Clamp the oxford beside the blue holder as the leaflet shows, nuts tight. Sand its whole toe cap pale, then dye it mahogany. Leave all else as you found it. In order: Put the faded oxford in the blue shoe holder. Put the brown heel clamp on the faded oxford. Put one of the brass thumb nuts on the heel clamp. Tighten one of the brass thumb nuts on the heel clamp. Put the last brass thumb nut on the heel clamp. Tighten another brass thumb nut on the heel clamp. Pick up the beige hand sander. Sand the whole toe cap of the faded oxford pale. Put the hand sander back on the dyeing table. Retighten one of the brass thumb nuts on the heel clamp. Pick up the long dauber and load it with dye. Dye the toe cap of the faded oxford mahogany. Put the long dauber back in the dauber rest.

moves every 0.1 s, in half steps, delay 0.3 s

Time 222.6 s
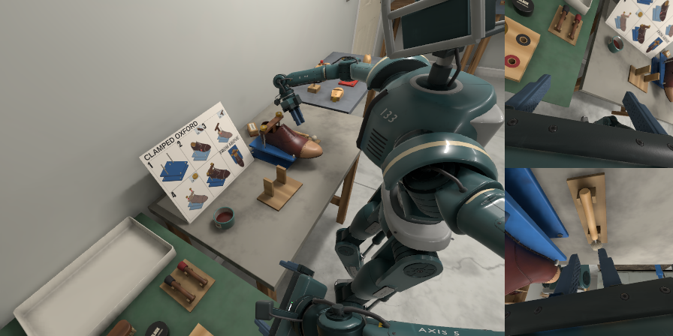C542 R545676523539580454557519580029e592615524 L500640312457569559548463579110e591573265

R500552498
R500540498
R500528500
R500520500
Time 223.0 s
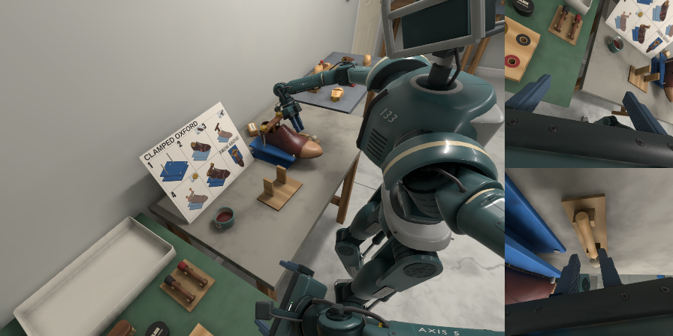C542 R545686523539579453557519580029e590618523 L500640312457569559548463579110e591573265

R502512500
hold
hold
R500500500500500500471
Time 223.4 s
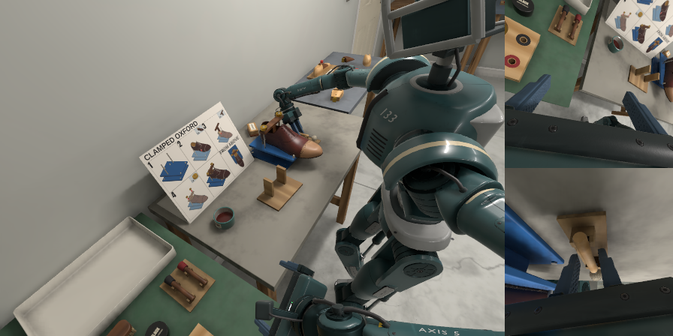C542 R545692523539580453557519580029e588621521 L500640312457569559548463579110e591573265

hold
hold
hold
hold
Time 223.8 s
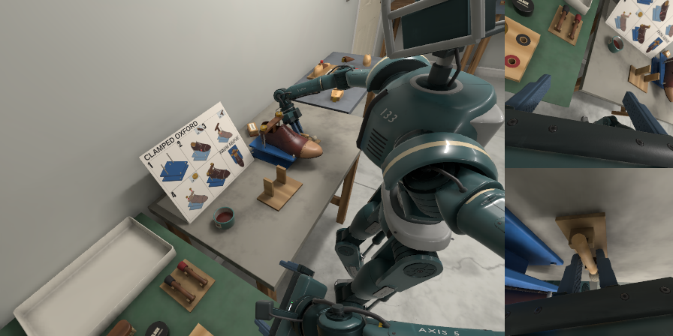C542 R545692523539580454557519580018e588621521 L500640312457569559548463579110e591573265

hold
R500480500
R500454500
R498426502501498504500
R498408502501496510500
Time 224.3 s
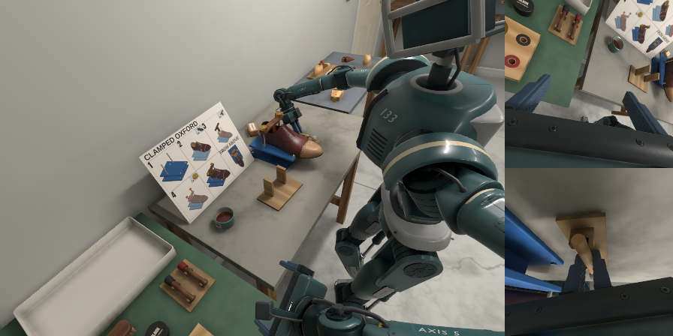C542 R545692523539580454557519580012e588621521 L500640312457569559548463579110e591573265

R498392502500494514500
R498388500499494518500
R494386497501492520500
R489388492501492520500
